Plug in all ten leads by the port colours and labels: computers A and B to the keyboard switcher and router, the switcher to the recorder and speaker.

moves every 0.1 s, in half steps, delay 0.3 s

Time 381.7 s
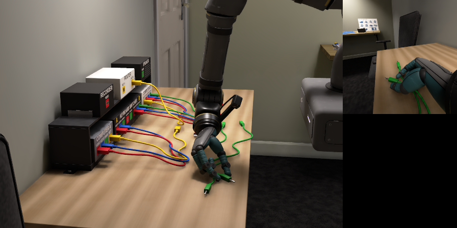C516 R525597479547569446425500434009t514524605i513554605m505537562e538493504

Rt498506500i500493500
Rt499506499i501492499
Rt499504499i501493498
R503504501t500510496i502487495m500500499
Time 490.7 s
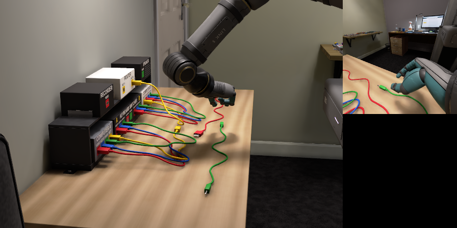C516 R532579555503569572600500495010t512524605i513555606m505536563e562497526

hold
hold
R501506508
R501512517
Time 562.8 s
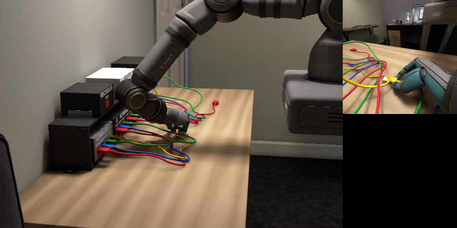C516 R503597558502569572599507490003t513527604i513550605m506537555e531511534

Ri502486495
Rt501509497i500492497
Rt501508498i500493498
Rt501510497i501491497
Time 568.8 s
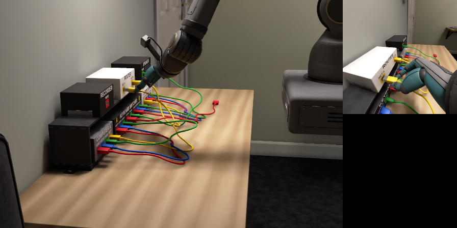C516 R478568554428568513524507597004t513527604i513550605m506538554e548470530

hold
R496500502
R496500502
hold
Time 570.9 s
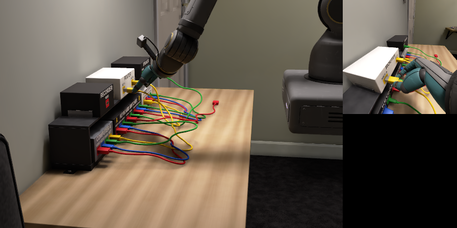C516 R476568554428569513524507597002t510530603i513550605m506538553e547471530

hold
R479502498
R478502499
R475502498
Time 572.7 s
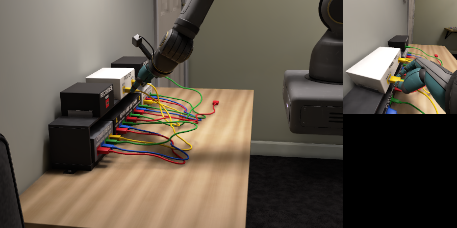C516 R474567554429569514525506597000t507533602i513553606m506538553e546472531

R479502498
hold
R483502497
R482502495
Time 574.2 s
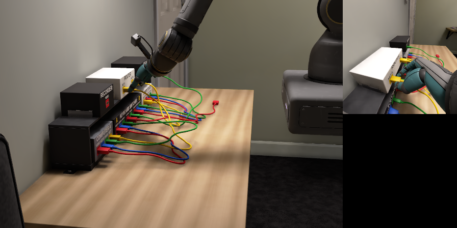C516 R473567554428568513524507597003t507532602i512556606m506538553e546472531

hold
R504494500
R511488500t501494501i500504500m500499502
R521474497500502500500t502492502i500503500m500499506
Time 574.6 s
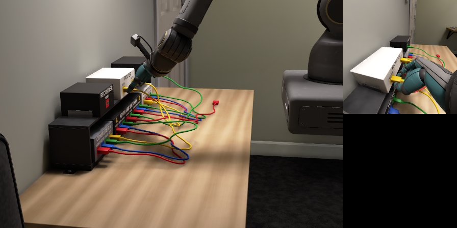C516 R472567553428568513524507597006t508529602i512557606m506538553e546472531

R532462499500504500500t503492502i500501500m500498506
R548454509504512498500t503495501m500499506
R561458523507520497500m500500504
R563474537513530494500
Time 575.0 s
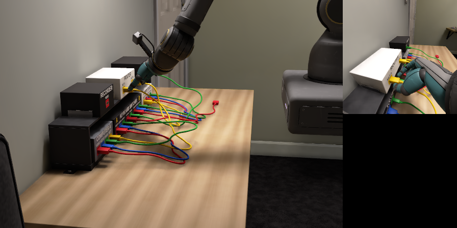C516 R473566553428568513524507597009t509526603i512559605m506537554e548470530

R559492548515536493500
R551506554514540492500m500501501
R547512556514542492500
R545514556514542492500
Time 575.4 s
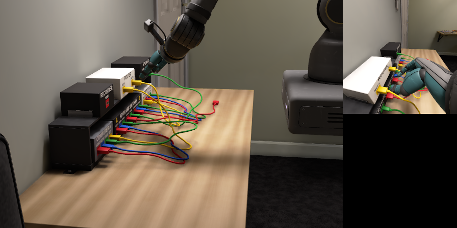C516 R484558557431569523534503594015t512520604i512560605m506536561e554464528

R546514558512542492500
R547514560507542492500
R548512562504544494500
R548514562503544497500
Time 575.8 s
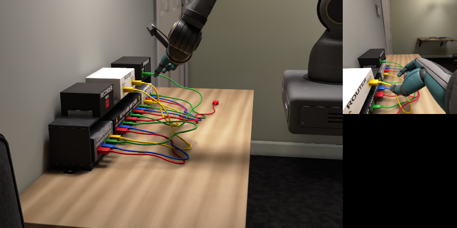C516 R494559567444569546557492582016t512520604i512560605m506537562e551467529

R549514564501544497500
R549514564501544497500
R549514564501544497500
R549514564500544500500
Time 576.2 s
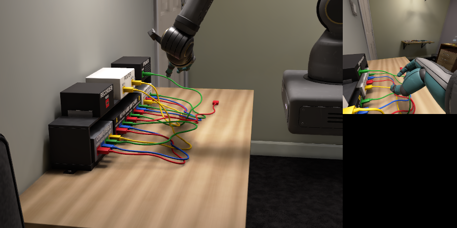C516 R503562579461569561576487563016t512520604i512560605m506537562e548471533

R549514564500542500500
R549512564499542503500
R549514564498542505500e505528546
R547514564498542510500
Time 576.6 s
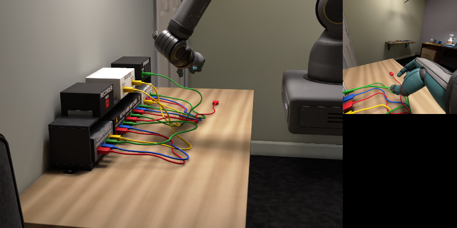C516 R512565591480569570591486540016t512520604i512560605m506537562e546476539

R547514564499542512500
R546516563499542513500
R545520561499540513500
R543536555501536513500
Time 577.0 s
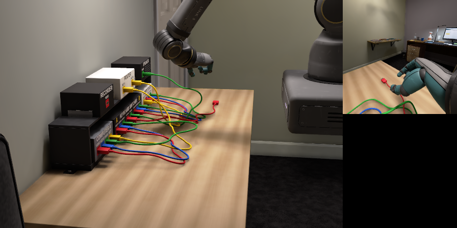C516 R522567602497569572598489514016t512520604i512560605m506537562e547481546

R537550547502530510500
R522556529501520506500
R511552515
R503538503
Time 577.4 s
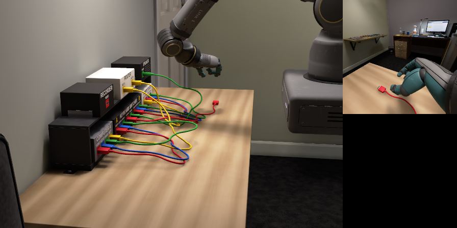C516 R530571614510570571599497489016t512520604i512560605m506537562e548487554

R500524500
hold
R500504500
hold
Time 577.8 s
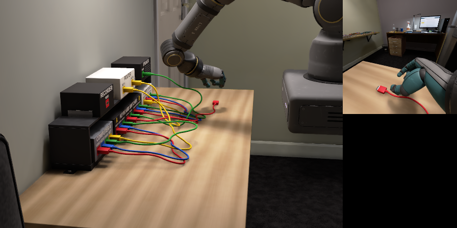C516 R534580617515570570598500480016t512520604i512560605m506537562e548496557

R500500500
hold
hold
R501506506
R505514515
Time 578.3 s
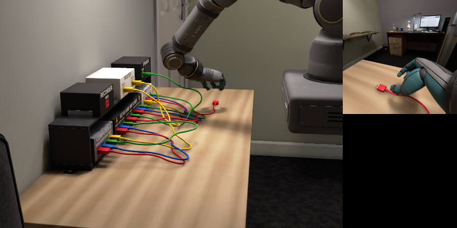C516 R534582617514570570598500480016t512520604i512560605m506537562e547497557

R507526530
R510536542
R511546548500498500500
R511550548
R507548534
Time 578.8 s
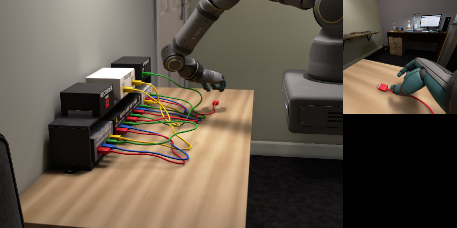C516 R534585620514570570598500480016t512520604i512560605m506537562e547500558

R505542520
R501528508
R501518502
hold
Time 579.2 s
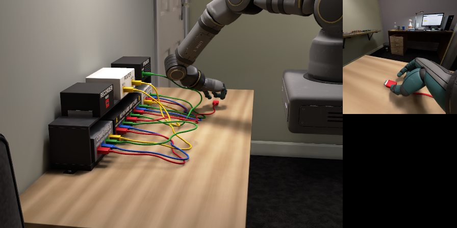C516 R536593628514570570598500480016t512520604i512560605m506537562e548511561

Rt500499501
hold
hold
hold
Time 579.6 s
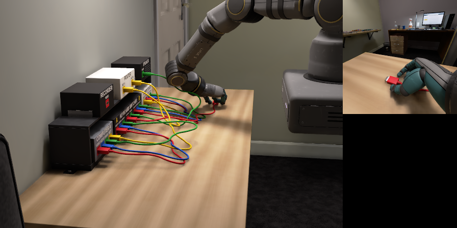C516 R536597629514570570598500481016t513520604i513560605m506537562e548515561

Rt499503500i500497500
R500504500500500500500t499505500i500495500
Rt499506500
Rt499506500i500494500
Rt499506500i500494500
Rt499506500i500494500
Rt499503499i500496499
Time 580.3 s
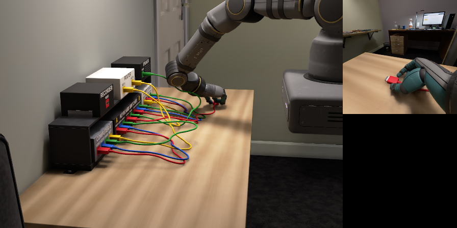C516 R536597629514569571598500481011t514523605i513557606m506537562e548515561

Rt500508497i501491497m500500499
Rt500513495i502486495m500500497
Rt500515495i502485495
Rm500500497
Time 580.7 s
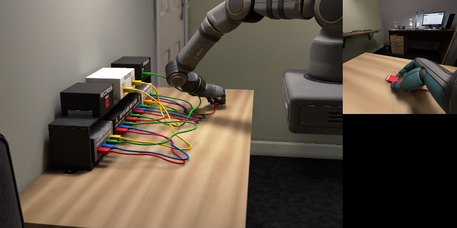C516 R536597629514569571598500481007t514526605i513555606m506537562e548515561

R499502498m500500497
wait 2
R499496498m500500497
R499486498
R500468496500498500500
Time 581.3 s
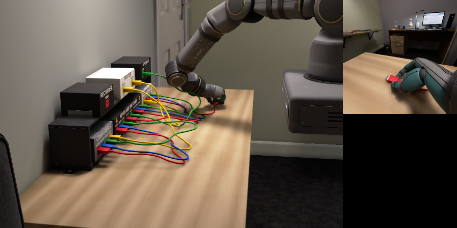C516 R536597629514569571598500481006t514527605i513554606m506537557e548515561

R503448492500496500500t501510497i501490497m500500498
R508432474500490500500t501506498i501493498m500501498
R513422452500484500500m500501500
R522422427500476500500t501507498i501492498m500500501
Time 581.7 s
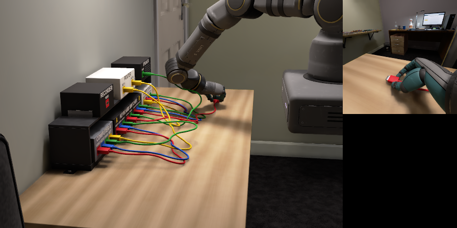C516 R536594629513569571598500482006t513527605i513554605m506537554e548512561

R524426408499472498500t501509498i501491498m500500501
R520434394499468498500t501511497i501490497
R512442387499466498500t501512496i501488496m500500499
R500450384499464498500t501513496i502487496
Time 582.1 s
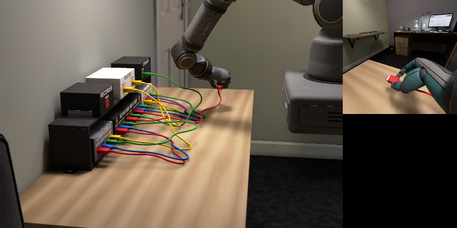C516 R539580619505569572600500493007t513526605i513554605m506538554e550492558

R488456382499462498500t501514495i502486495
R481460381499462498500
R479462382499462498500
R479464382499464498500i502486496
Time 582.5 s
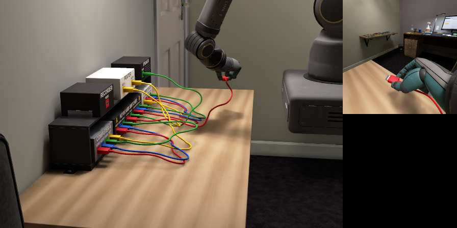C516 R540571602491569571599500512006t513527605i513554605m506538553e554473547

R476466384499464498500
R468472385499462498500
R458482387499462498500
R448494390500462500500
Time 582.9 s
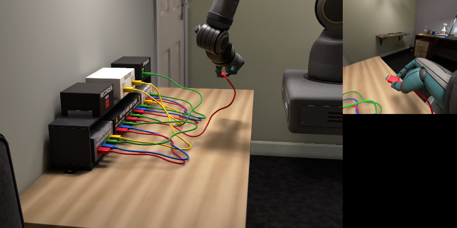C516 R536563577473570566592499538006t513527604i513554605m506538553e558463534

R441502393500462500500
R437506395500462500500
R434506398499462498500t501510497i502490497
R434508398499462498500t500506498i501493498e469522475
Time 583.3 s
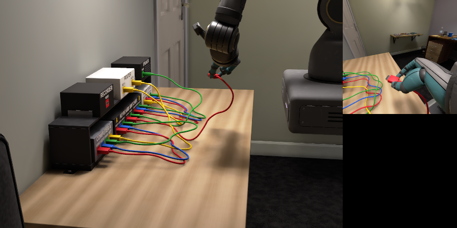C516 R528560556458570558580499560006t513527604i513554606m506537553e559459525

R431508402502460499500m500500501e468526477
R424514414500458500500
R417520428500458500500t501509498i501492498
R408526443500456500500t501508498
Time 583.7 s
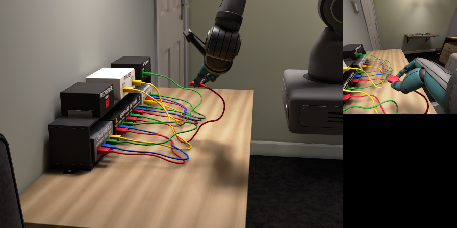C516 R516561536446570547564498577007t513527604i513554606m506537553e554462519

R406528453500456500500t501509498i501491498
R401528461500458500500t501510497i502490497m500500499
R403524469500462500500t501512497i502488497
R407512483500472500500t501513496i502487496
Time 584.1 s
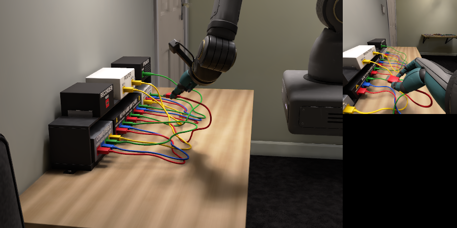C516 R500565523436570531541497591007t513527604i513554605m506537554e547468515

R414500499500482500500t501514495i502486495
R430492510
R444490512
R463492510t501512497i502488497
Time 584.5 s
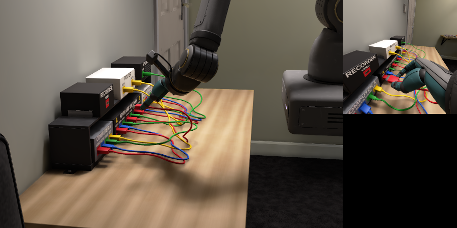C516 R482569516431570517521496598006t513527604i513554606m506537553e542474514

R476494506t500508498i501492498
R489498505t501507499i501494499
Ri501493498m500500501
hold
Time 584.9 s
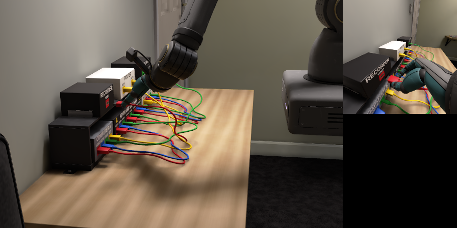C516 R473568518431570516519496598006t513527604i513554605m506537553e540476515

hold
R499498503499498503500
R495498502
R493498503499498503500
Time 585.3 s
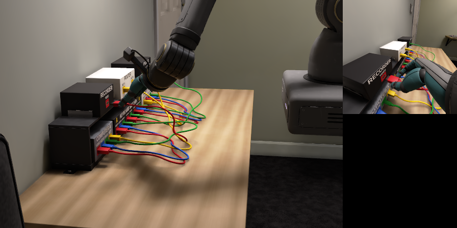C516 R472567518431570516519496598007t514526605i513554606m506537554e540477515

R491500504499498503500
R493500503497498503500
R494500505
R495498502499500503500
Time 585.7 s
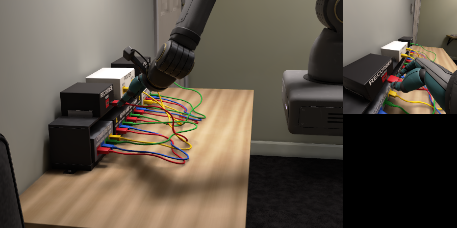C516 R471567518430569515518497598007t514526605i513554605m506537554e540477515

R495498502
R495498502
R493500503
R493500503t500508497m500500501
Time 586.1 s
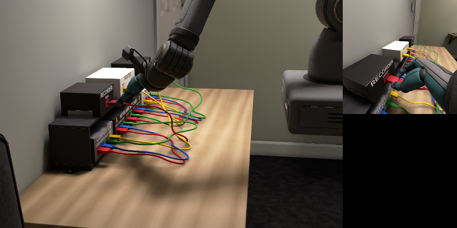C516 R470567519428568514517498598007t514526605i513554605m506537554e540477515

R493500503t501509497i502491498
Rt502510497i502489497m499500500
Rt502511497i502488497m500500499
Rt503512496i502486496
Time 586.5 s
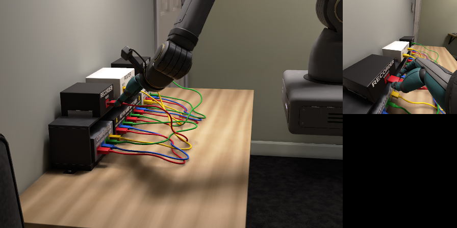C516 R469567519428568514517498598007t513527605i513554605m506537554e540477515

Rt503514496i502485495
hold
Rt503517494i503482494
R492500501t504527488i505473488
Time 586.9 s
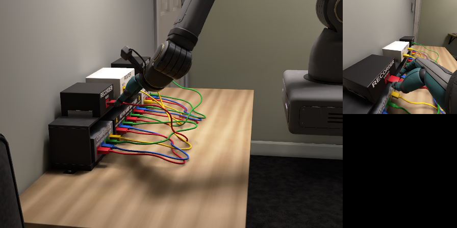C516 R469567519428568514518498598006t512527604i513554606m506537554e540477515

R489500500t505533483i506468483
R488502499i507468483
R487502499
R486502498
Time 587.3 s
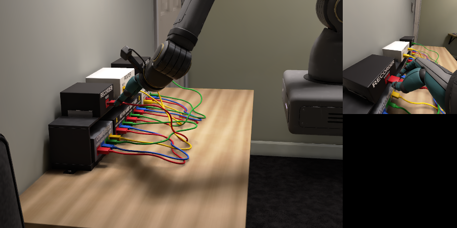C516 R469567519428568514518498598005t512528604i513554605m506537553e539477515

R484502498
R482502499
R480502500
R480502500
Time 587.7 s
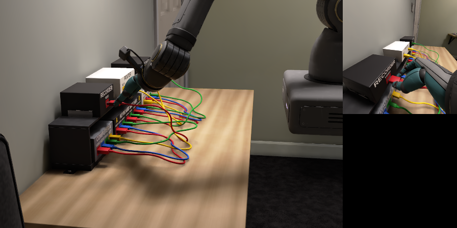C516 R468567519428568514518498598004t511529604i513554605m506537553e539478515

R478502501
R477504502
R477502502
hold
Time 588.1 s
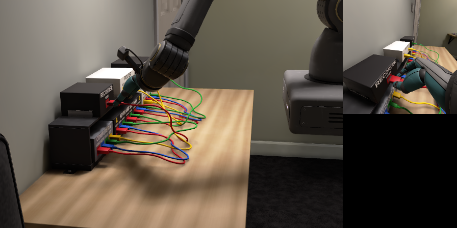C516 R467567519428568515518498598004t510530603i512555605m506537553e539478515

hold
hold
R478504499
hold
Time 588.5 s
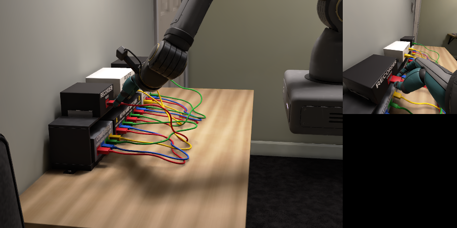C516 R467567519429569515518498598003t509531603i512556606m506537553e539479515

R478504495
R477502493
R477500493
R476498496t508527486i507464482m500501499
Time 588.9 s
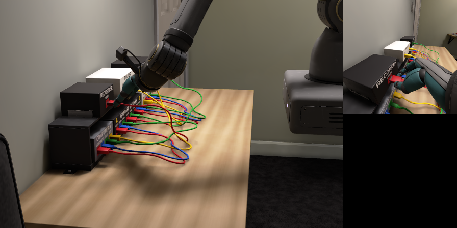C516 R467568519429569515519498598003t508532603i512556606m506537553e538479515

R478498499
R483500501
R482502504
R482504504
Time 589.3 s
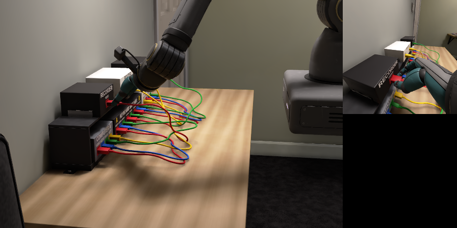C516 R466567519429569515519498598003t509533602i512558606m506538553e538479515

R481504502
R480504500
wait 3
R487502499t503515494i503480494
R492500501t499500500i500499500
